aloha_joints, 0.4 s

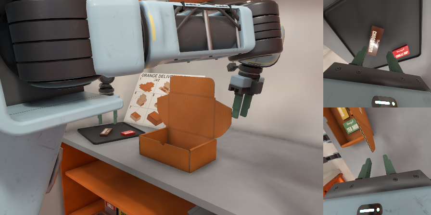R joints 117 17 -101 49 109 -82 -55, 652 -151 179, -2 18 -98, 100 -9 -4, 34. L joints 115 58 -113 80 96 -70 66, 534 445 66, 0 0 -100, 71 -70 0, 57. Torso joints 443. Base. Camera -78 -561 361, 67 71 -20, 73 -69 -1
[2.010, 1.009, -1.972, 1.388, 1.670, -1.225, 1.144, 0.52, 2.046, 0.295, -1.761, 0.850, 1.907, -1.429, -0.955, 0.31, 0.443, 0.000, 0.000, 0.000]

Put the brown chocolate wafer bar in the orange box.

[1.990, 1.014, -1.964, 1.333, 1.676, -1.223, 1.054, 0.49, 2.046, 0.293, -1.762, 0.848, 1.907, -1.430, -0.955, 0.31, 0.443, 0.000, 0.000, 0.000]
